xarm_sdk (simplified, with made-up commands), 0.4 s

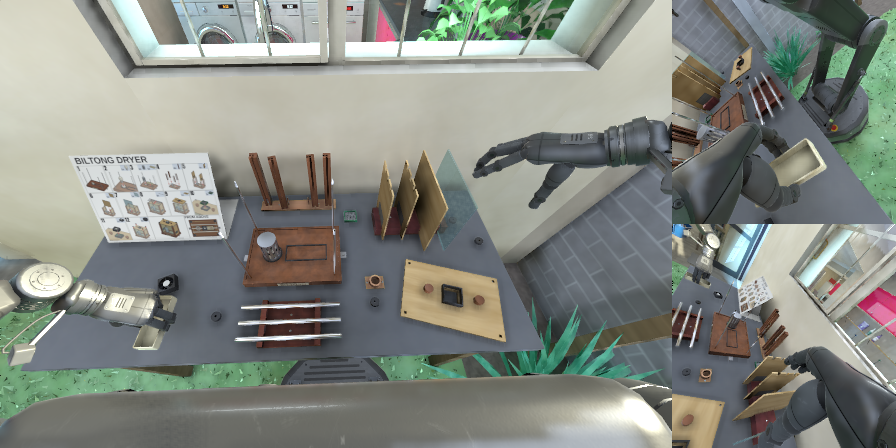R 384 -345 375, 12 17 -98, 56 80 21, 96, tips 15 -12 123, 21 106 124, 4 106 125, -13 107 122, -28 104 102. L 223 434 99, 0 12 -99, 1 99 12, 43, tips 15 -17 124, 24 -74 125, 6 -75 125, -10 -42 56, -22 -41 51. Base. Head -2 54. Camera 64 -2 711, 59 -2 -81, -3 -100 0
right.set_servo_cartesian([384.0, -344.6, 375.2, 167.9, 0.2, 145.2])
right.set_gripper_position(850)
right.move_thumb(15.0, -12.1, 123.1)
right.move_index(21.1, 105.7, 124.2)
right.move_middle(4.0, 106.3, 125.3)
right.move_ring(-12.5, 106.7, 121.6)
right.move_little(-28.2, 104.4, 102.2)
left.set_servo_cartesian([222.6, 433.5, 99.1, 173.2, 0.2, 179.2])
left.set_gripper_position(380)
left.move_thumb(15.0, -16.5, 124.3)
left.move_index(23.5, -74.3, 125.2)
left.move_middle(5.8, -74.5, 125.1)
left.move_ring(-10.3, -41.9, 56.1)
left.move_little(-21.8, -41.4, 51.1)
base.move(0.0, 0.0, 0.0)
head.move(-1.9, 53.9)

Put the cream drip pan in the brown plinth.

right.set_servo_cartesian([383.4, -344.7, 375.4, 167.9, 0.3, 145.2])
right.move_thumb(14.9, -12.0, 123.1)
right.move_ring(-12.6, 106.7, 121.6)
left.set_servo_cartesian([232.7, 367.9, 141.1, 173.2, -0.1, 164.3])
left.set_gripper_position(252)
left.move_thumb(16.2, -29.1, 122.7)
left.move_index(22.9, -67.4, 124.2)
left.move_middle(6.4, -67.6, 123.8)
left.move_ring(-10.2, -43.5, 55.4)
left.move_little(-21.7, -42.1, 50.4)
base.move(-0.2, 0.2, 0.0)
head.move(-2.0, 53.9)
